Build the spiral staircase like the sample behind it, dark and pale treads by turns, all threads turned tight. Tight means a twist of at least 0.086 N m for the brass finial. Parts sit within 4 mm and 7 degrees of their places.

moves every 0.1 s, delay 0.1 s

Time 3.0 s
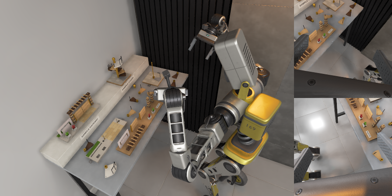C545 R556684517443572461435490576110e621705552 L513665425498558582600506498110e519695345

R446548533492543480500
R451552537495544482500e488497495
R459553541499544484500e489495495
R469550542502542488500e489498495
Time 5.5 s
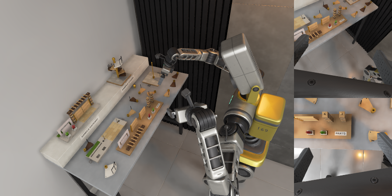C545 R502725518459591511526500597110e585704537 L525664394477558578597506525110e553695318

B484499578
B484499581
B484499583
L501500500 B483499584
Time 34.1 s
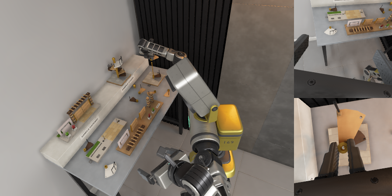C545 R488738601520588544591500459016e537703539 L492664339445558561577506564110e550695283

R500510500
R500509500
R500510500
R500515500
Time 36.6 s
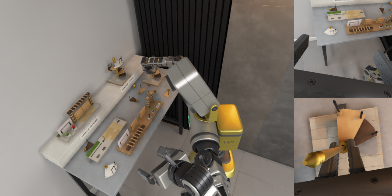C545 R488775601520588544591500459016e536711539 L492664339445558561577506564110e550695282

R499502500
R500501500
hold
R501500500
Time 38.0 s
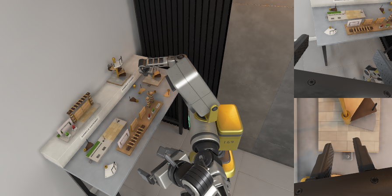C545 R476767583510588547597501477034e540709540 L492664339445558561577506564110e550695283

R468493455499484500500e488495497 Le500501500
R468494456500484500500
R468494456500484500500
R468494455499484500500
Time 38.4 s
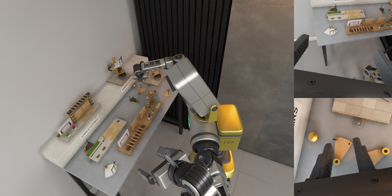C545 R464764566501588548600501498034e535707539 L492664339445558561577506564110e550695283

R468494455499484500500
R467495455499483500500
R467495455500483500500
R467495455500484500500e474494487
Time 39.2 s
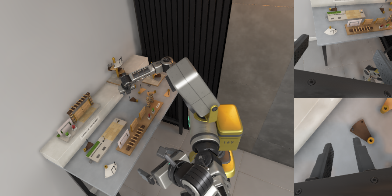C545 R433758526478589541588500547034e512705528 L492664339445558561577506564110e550695283

R467496455500484500500
R467495455499484500500
R467495455499483500500
R467495455500483500500
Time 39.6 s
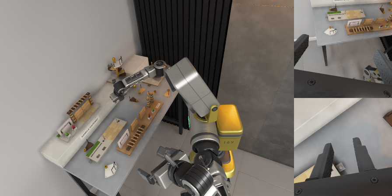C545 R419757507469589534574500567034e500704518 L491664339445558561577506564110e550695283

R467495455500483500505
R467495455500484500500e478496467
R468495455500484500500
R468494455500484501500
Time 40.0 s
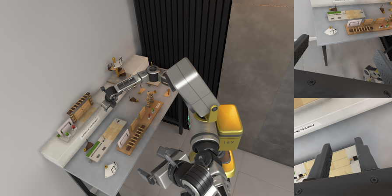C545 R406755490463589526558500582039e491704507 L492664339445558561577506564110e550695283

R469495456499484501500
R475496465499487500500
R482497475500491500500
R490499487500495500500
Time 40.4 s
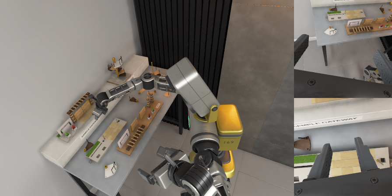C545 R394753472458589517538500592039e483704491 L491664339445558561577506564110e550695283

hold
hold
hold
B501500501
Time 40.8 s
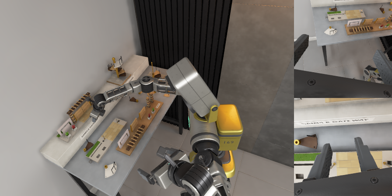C545 R391753469458589515534500594039e482705486 L492664339445558561577506564110e550695283

B506500511
B515500528
R499500498 L499500499 B525501545
B530502555
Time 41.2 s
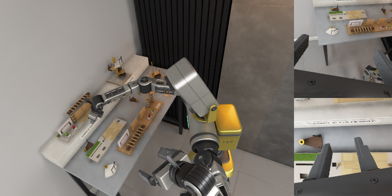C545 R384752460457589513529500596039e471704481 L492664336442557557573506568110e554695282

R499500498 B530502554
B524501543
B514500525
R501500502
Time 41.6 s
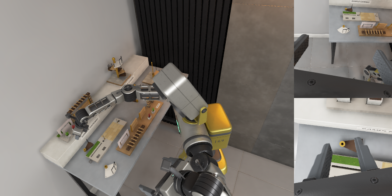C545 R367753433456589507515500599039e452704468 L491664326434558549563506578110e560695282

R501499503500500501500
L501500501
hold
hold
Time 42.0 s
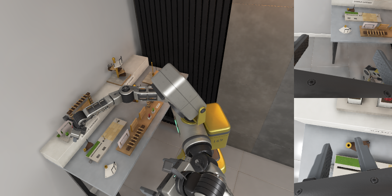C545 R367752433455589507515500599039e453704469 L492664326434558548562506578110e560695282

hold
hold
R500511500500500500514
R500523500
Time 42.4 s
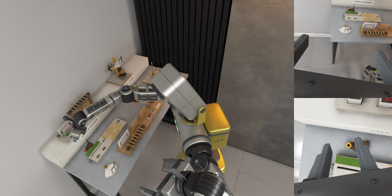C545 R367754433455589507515500599040e452705469 L492664326434558548562506578110e560695282

R500534500
R500538499
R500536499
R500528499
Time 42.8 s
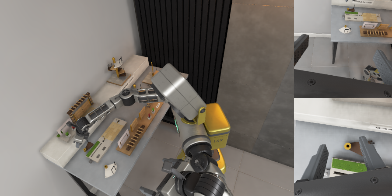C545 R367769433455589507515500599053e452712468 L491664326434558548562506578110e560695282

R500515500
R501505500
hold
hold
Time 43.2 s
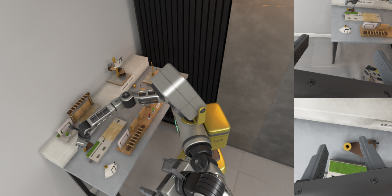C545 R367773433455589507515500599053e452714467 L491664326434558548562506578110e560695282

R500510501500499499486
R501521502500498499500
R501529502
R500528502
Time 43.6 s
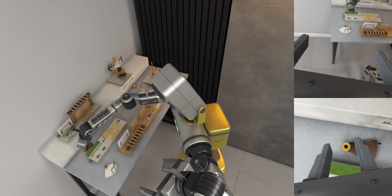C545 R367780434456589506513500599039e453718467 L491664326434558548562506578110e560695282

R501522500
R500514499
R500508500
R500503500500499500500
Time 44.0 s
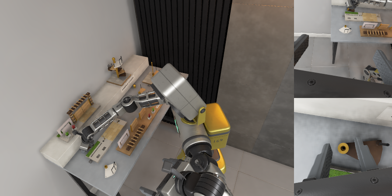C545 R367787434456589506513500599039e453722465 L491664326434558548562506578110e560695282

hold
hold
R500500500500500500461
hold
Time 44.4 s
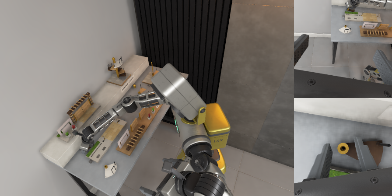C545 R367787434455589506512500599032e453722465 L491664326434558548562506578110e560695282

hold
hold
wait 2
R500489500500499500500
R501477501500497500500
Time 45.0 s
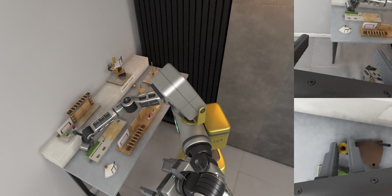C545 R367786434455589505511500599016e453721466 L491664326434558548562506578110e560695282

R505463504500492500500
R510456508500488500500
R514452514500486500500
R518454519500485499500
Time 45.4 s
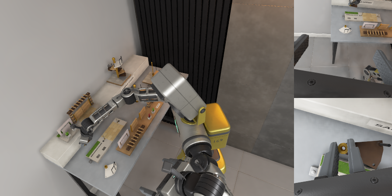C545 R371768437455589499496500600016e454712480 L491664326434558548562506578110e560695282

R520457524500485499500
R520460528500485499500
R519462531500485500500
R518463533500485500500
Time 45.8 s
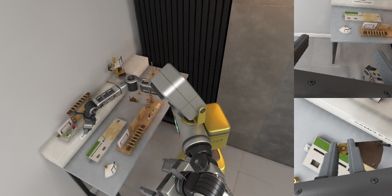C545 R379753447456589490477499597016e459706494 L491664326434558548562506578110e560695282

R517465535500485499500
R516466536500486499500
R513467538500486500500
R510467540500485500500
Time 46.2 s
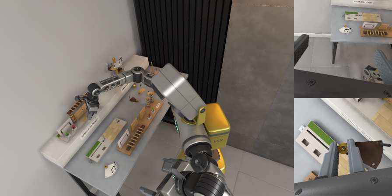C545 R386738462459589481457499590016e468702508 L491664326434558548562506578110e560695282

R507469541500485499500
R505469542500486499500
R502470543500486500500
R499471542500486500500
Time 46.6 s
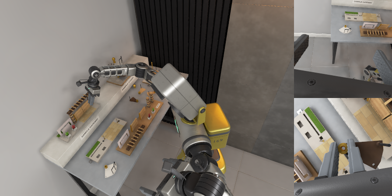C545 R389724479465590472439500579016e473699515 L491664326434558548562506578110e560695282

R497477536500488500500
R496482527500490500500
R497490515
R499497504501498501500
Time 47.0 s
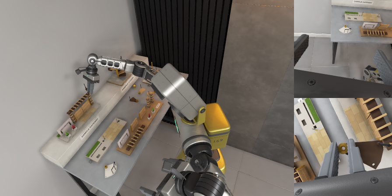C545 R389715494470589466426501568016e471694511 L491664326434558548562506578110e560695282

hold
hold
hold
B495500501
B486500502
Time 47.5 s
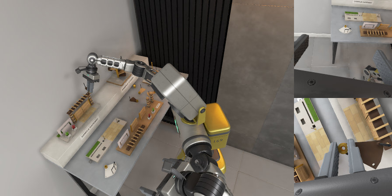C545 R388715494470589467426500567016e472694512 L491664326434558548562506578110e560695282

B476500504
R502498501 B467500505
B458500507
B451500508
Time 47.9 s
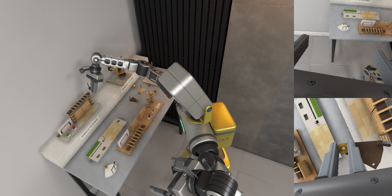C545 R396715493470589467425500567016e480694512 L501664326434558548562506579110e570695284

B444499509
B439499510
B435499511
B432500511
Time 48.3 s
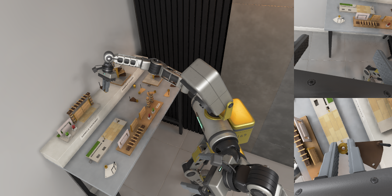C545 R420715492471589466423500564016e506694514 L530664329432558546559506580110e605695289

B430500511
B430499512
B432499512
B435499511
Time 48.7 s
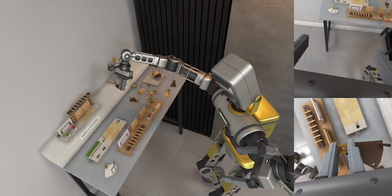C545 R448715492472589465421500562016e532694516 L563664332431557543556506582110e638695295

B439499510
B444499509
B450500508
B458500507
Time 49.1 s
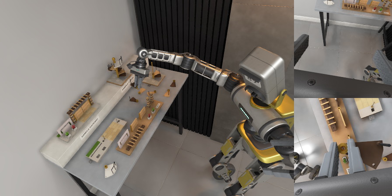C545 R471715493473589464419500559016e553694519 L591664337429557541554506584110e666695301

B466500506
R499501500500500499500 B475500504
R499501500 B485500502
B496500500
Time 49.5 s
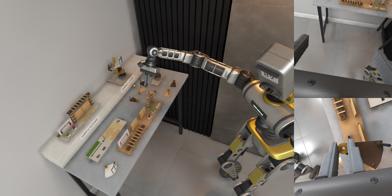C545 R482715493474589464419500558016e562694521 L604664339429557540553506585110e677695304

B506500493
B516500482
B526499469
R499501501 B536499458
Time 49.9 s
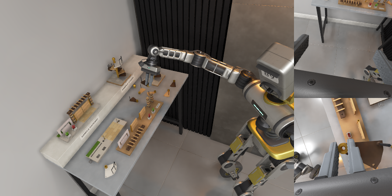C545 R482715498473589465421500561016e562694523 L599664340430557542555506583110e667695302

R499501502 L497500501 B544498447
B551497438
B558496431
L499500501 B562496426
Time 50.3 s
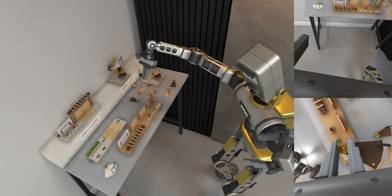C545 R476715518468590469430500571016e560694531 L570664345437557552566506575110e636695298

R499501501 B565495423
B566495422
L500500501 B566495422
B563496425
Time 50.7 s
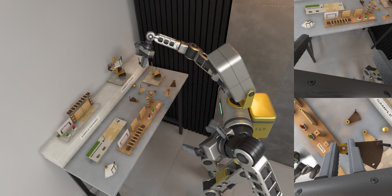C545 R474715556461589478450500587016e558694549 L520664364452558566583506555110e565695303

B559496430
B553497436
B546497444
B538498454
